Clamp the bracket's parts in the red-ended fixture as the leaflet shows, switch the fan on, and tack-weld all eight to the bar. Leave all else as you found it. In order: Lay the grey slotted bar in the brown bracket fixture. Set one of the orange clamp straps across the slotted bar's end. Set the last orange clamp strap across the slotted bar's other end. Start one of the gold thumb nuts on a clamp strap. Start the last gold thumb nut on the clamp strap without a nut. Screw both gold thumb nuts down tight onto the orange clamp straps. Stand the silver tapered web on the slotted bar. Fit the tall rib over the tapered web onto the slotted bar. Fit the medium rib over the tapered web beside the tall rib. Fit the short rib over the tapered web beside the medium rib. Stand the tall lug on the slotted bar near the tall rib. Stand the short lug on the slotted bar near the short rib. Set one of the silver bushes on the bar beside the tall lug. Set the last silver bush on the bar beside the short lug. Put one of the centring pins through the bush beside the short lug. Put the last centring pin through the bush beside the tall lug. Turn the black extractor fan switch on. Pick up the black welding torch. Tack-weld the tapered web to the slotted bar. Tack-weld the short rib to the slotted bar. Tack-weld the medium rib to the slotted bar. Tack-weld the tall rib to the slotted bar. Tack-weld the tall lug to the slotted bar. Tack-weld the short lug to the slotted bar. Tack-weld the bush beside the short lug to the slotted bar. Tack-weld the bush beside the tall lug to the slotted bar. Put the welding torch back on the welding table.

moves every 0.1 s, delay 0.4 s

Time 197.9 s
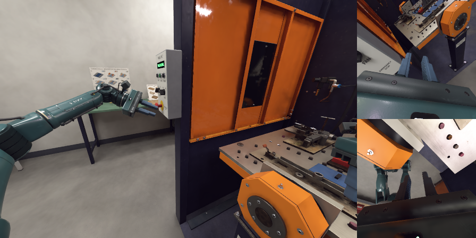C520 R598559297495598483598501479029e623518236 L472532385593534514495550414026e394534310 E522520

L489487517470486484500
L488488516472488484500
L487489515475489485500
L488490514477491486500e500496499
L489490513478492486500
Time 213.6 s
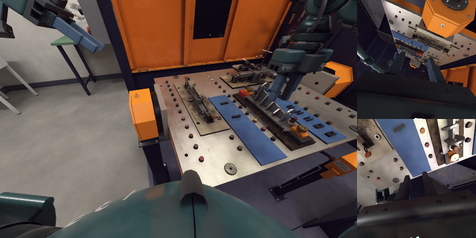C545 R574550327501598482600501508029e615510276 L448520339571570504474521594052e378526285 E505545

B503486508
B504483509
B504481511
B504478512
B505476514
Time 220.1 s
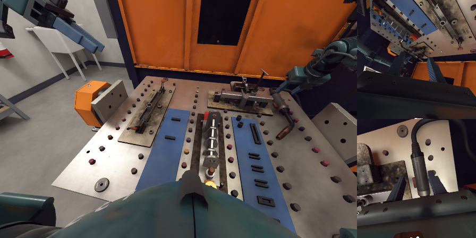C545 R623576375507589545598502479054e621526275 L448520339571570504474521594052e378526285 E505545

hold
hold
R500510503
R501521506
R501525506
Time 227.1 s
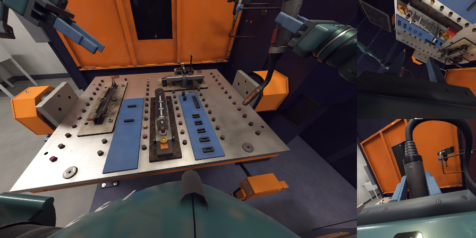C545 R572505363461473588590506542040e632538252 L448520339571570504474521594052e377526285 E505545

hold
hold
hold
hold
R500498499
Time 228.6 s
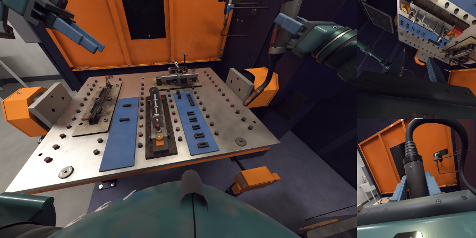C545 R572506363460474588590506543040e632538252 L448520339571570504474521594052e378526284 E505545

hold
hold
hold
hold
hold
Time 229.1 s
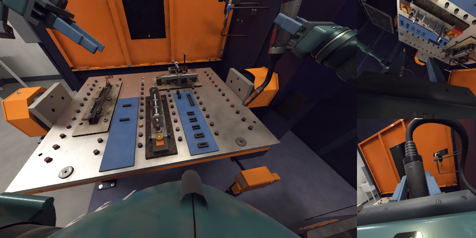C545 R572506363460474588590506543040e632538252 L448520339571570504474521594052e378526284 E505545

hold
hold
hold
hold
hold
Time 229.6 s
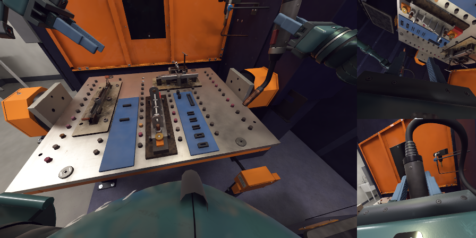C545 R572506363460474588590506543040e632538252 L448520339571570504474521594052e378526284 E505545

hold
hold
hold
hold
hold
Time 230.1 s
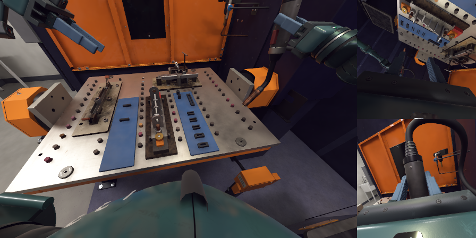C545 R572506363460474588590506543040e632538252 L448520339571570504474521594052e378526284 E505545

R486496501 L508501508
R471495502 L517503517
R456495504502500499500 L526506527500499499500
R449495505 L530507532
R445495505 L535507533500498499500
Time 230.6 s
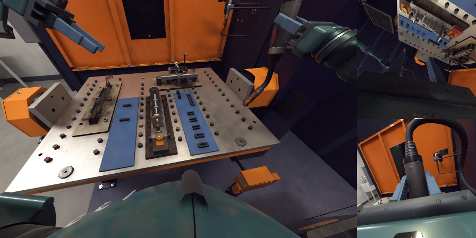C545 R572506363460474588590506542040e631538253 L448520339571570504474521594052e378526285 E505545

R444496505502500498500 L537508531
R445496505 L539509526
R445496505 L540510520
R446495505503500499500 L534509513
R445496504 L524506507
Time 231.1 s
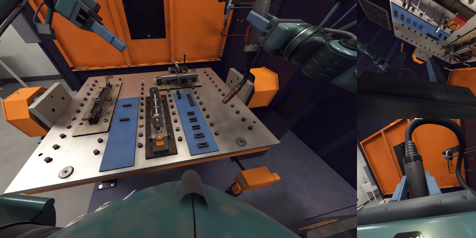C545 R545505366460474588590506543040e624537272 L465524356572569505472522594052e390524299 E505545

R446499503e464494534 L512503502
R449503501502500498500e464496530 L504501500
R458509498
R468516495
R478518493
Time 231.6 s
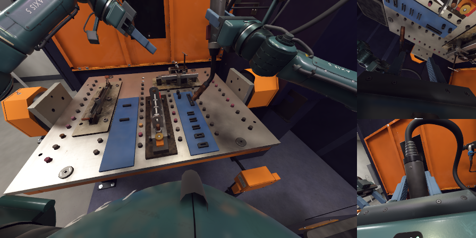C545 R516504369459474587589506544040e606536292 L480528363572569505472522594052e400524307 E505545

R484517492
R492510494
hold
hold
hold
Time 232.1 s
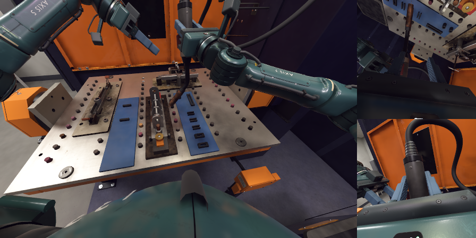C545 R501512367458474587589506545040e595540300 L480528363572569506472521594052e400524307 E505545

hold
hold
R500497499
hold
hold
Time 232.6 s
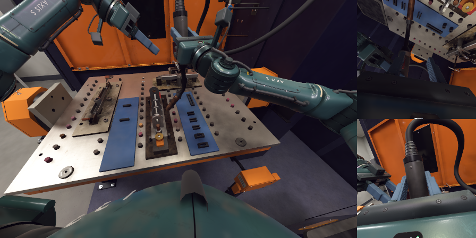C545 R500514366458474587589506545040e595541300 L480528363572569506472521594052e400524307 E505545

hold
hold
hold
hold
R496503496505500501500 L502505498
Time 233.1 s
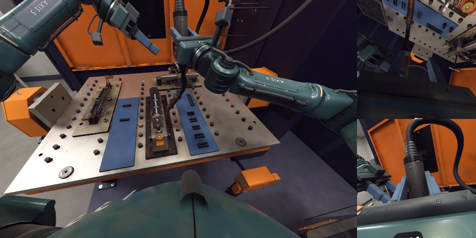C545 R499514366458474587589506545040e595541300 L480528363572569506472521594052e400524307 E505545

R492509493507499502500 L504511498
R491511492506499502500 L505513498500499500500
R492508493505500501500 L505510499
R492506494 L505508499
R493506496 L505508500
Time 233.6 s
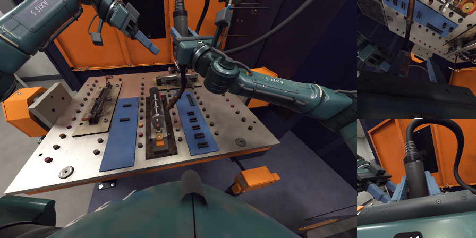C545 R498515365457471586589506546040e594545301 L481529362572569506472521594052e399526307 E505545

R496503497 L504505500
hold
hold
hold
hold
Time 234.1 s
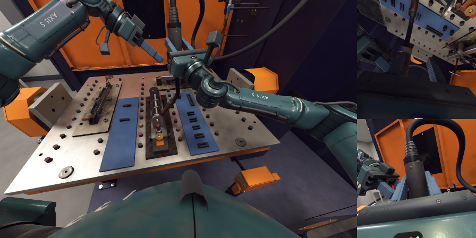C545 R494520362457467584588506547040e591550301 L483535362572569506471521593052e399528307 E505545

hold
hold
hold
L500499499
hold
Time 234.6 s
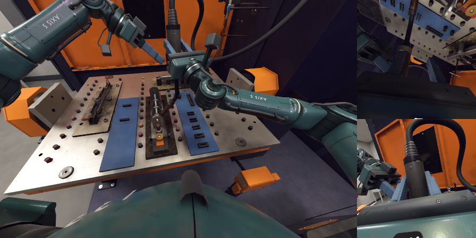C545 R494520362457467584588506547040e591550301 L484535362572569506471521593052e399528307 E505545

hold
L500499500
hold
hold
R499498500 L501500500
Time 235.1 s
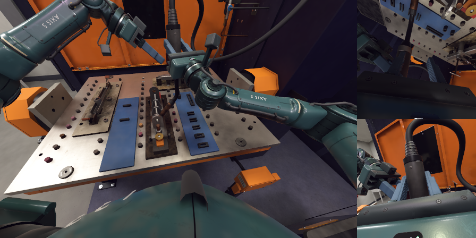C545 R494520362457467584588506547040e591550301 L484535362572569506471521593052e399527307 E505545

L503501500
R498498500 L504501501
R497498499 L505500501
L504500500500500499500
R498498498502501499500
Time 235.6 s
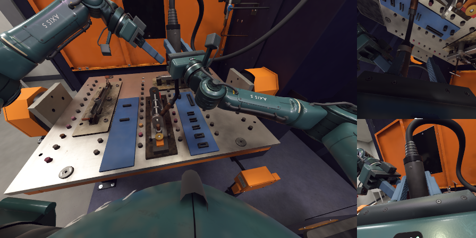C545 R494520362457467584588506547040e590550301 L484535362572569506471521593052e400527307 E505545

hold
L501499500500500500500
hold
R499497499
R500497499 L498500498e496498497
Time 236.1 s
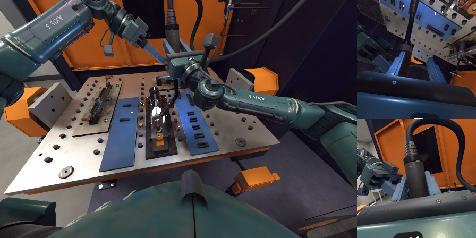C545 R493521362457468584588505547040e590550302 L485535363572569506472522593052e400528307 E505545

R502496500 L494499497e494498496
R506492502 L498494500e500496499
R511488504 L507490503
R514490501 L513492501
R514496496 L513498496
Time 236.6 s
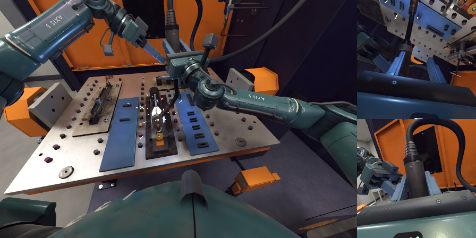C545 R494521362457468584588506547040e590550301 L484535362572569506472522594052e399527307 E505545

R509503492 L507505492
R503506492 L503509491
R500504494 L500506493
R500500497 L499502497
hold
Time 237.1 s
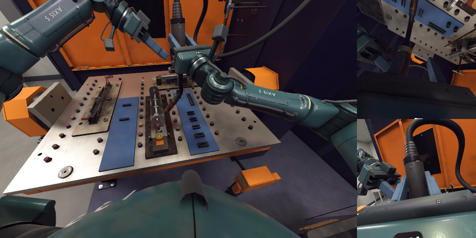C545 R499518362457468584588506547040e595548299 L488532362572569506472522593052e402525308 E505545

hold
hold
hold
R499498499503501500500 L503500500
R498498499504500500500 L506501501
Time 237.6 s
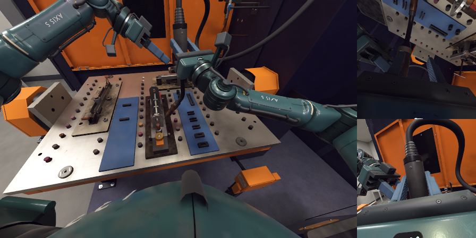C545 R499520360457468584588506547040e596549299 L488534360572569506472522593052e400526307 E505545

R498499499 L507501501
R498498499 L505500501
R497498498 L504499500
hold
hold
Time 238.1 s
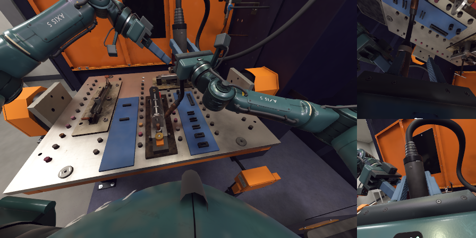C545 R499520360456466583588505548040e595550298 L490535361572569506472522593052e402526308 E505545

hold
hold
L501500500
R500497499 L497500499
R501497501 L493499499
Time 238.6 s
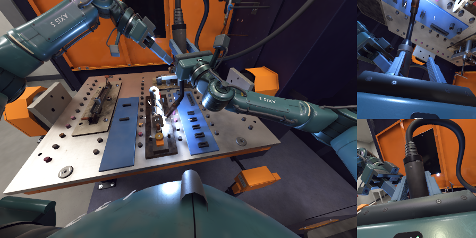C545 R499520360457466584588505548040e595550299 L491535361572569506472522594052e402526308 E505545

R500496510 L494498508
R499496519 L495498519
R496498522 L496500522
R495499517 L495501517
R496499508 L496501508501500500500
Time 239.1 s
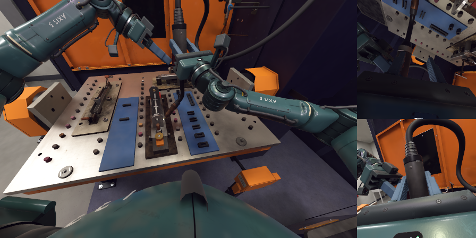C545 R499520361456466583587505548040e595550299 L489534361572569506472522594052e402526308 E505545

L498500502
R501498500
hold
hold
hold
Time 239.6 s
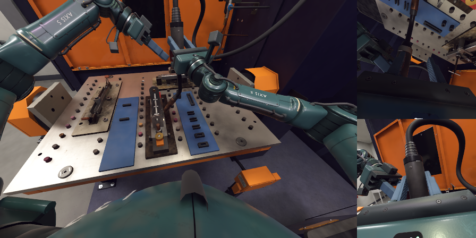C545 R497520369456466583587506548040e592550301 L487535369572569506472521594052e405526310 E505545

R501497499 L502499500
R502498499503502500500 L504499501
R500498498 L506499501
R498498498 L505499501
R497497498 L504499500
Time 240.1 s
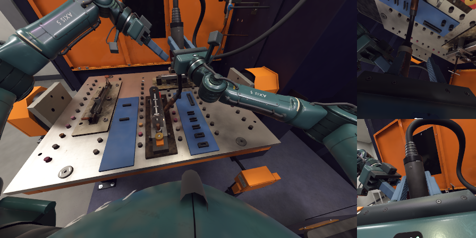C545 R497520369456466583588506548040e592550301 L487535369572569506472521594052e405526310 E505545

hold
hold
hold
hold
L500500499
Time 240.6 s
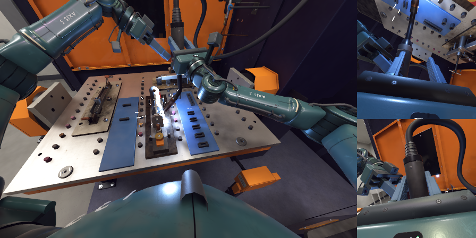C545 R497520369458465584588505547040e591551301 L489534370572569506472521594052e407526311 E505545

R500497499 L497500498
R501497501 L493500499
R501496510 L494498508
R500496520 L496498519
R498497522 L497499522
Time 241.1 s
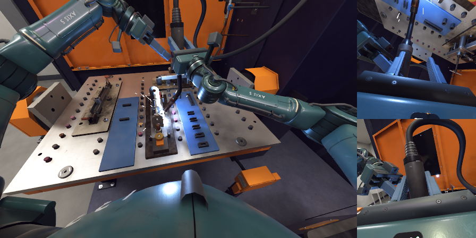C545 R497520369457465584588505547040e591551301 L488534369572569506472521594052e406526311 E505545

R496499517 L496501517
R497499509e495495503 L497501509
Re499495501 L499500503
hold
hold
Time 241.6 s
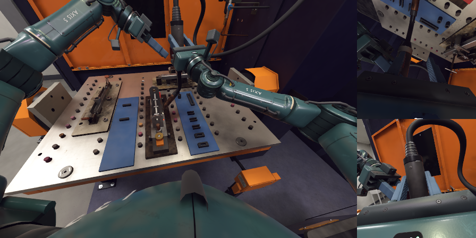C545 R496520377457465583588506547040e588551302 L485534377572569506472521594052e411525313 E505545

hold
hold
R499497499502501499500 L502500500
L504500500
R497497499 L506500501
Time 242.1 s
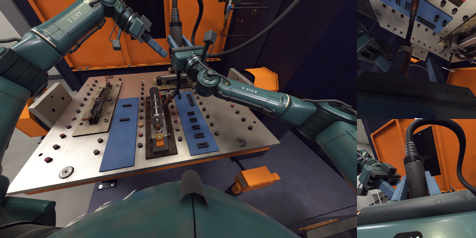C545 R496521378457465583588506548040e588550302 L485535378572569506472521594052e412525313 E505545

R497497498502501499500 L505500501
L504499500
hold
hold
hold
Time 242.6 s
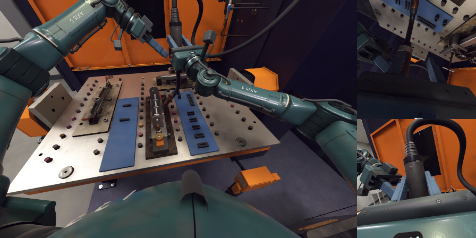C545 R495520378457466584588505547040e587550303 L487535378572569506472521594052e413525314 E505545

hold
L501500499
R499497499 L497500498
R501497501 L493499500
R500495511 L494497510
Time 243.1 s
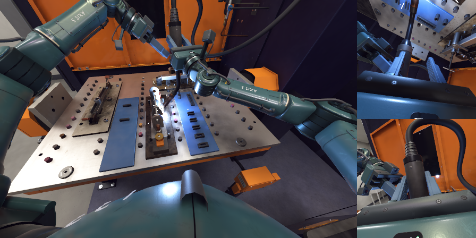C545 R495520378457466584588505547040e587550303 L487535378572569506472521594052e413525314 E505545

R499495521 L496497520
R496497522 L496499521
R494500515 L494502515
R495500507 L495501507
hold
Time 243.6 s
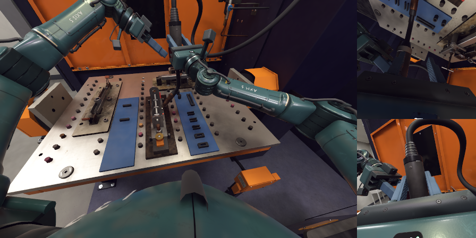C545 R495520381457466583588505548040e585549304 L485535381572569506472521594052e416524315 E505545

L500499500500500501500
hold
hold
hold
hold
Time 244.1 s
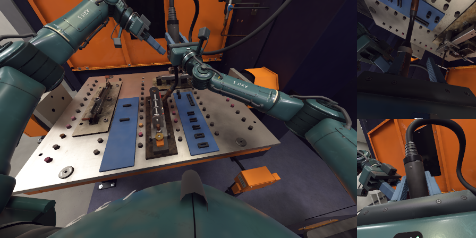C545 R493520387457466583588506548040e582550305 L483535386572569506472521594052e421523316 E505545

L502500499
R500497498 L505500500
R499497498 L506499501
R498498498 L505499501
R497498498 L504499500
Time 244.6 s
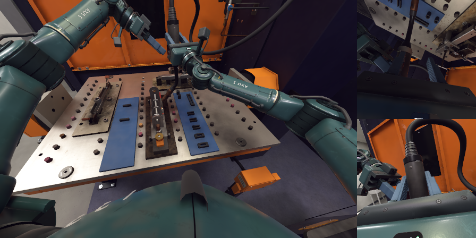C545 R493520387457466583588506548040e582550305 L483535386572569506472521594052e421523316 E505545

hold
hold
hold
hold
L501499499
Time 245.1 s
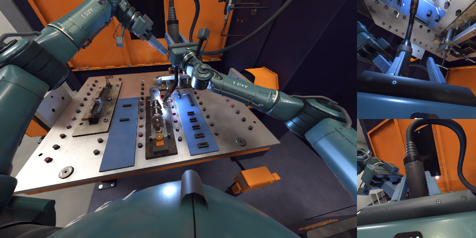C545 R493520387457466584588505547040e582550305 L485535387572569505472521594052e423523317 E505545

R499497499 L497499498
R501497497 L494499495
R505496489 L499498487
R509495478 L505497478
R511495467 L508496467
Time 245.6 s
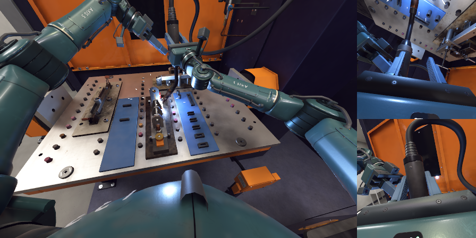C545 R493520387457466584588505547040e582550305 L485535387572570505472521594052e422523317 E505545

R509495459 L508498458
R508497456 L508499455
R508497456 L508499455e472501485
R509498458 L508499456
R508497460 L507500458
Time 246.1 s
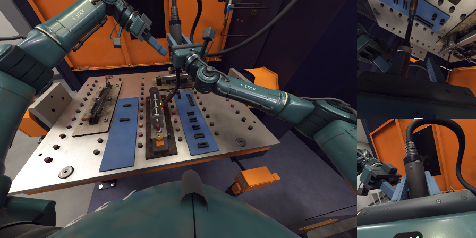C545 R497520374457466584588506548040e590549301 L486534374572569506472521594052e409525312 E505545

R504499470 L504501469
R500501481 L500503481
R499501492 L499502491
R499499497 L499501497
hold
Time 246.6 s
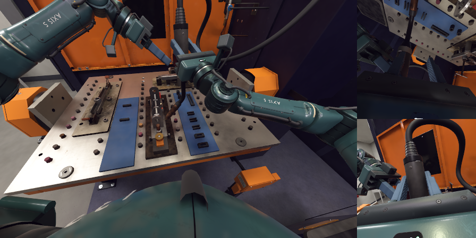C545 R500519354457466583588505548040e598551297 L490534354572569506472521594052e397526305 E505545

hold
hold
hold
hold
L503499500
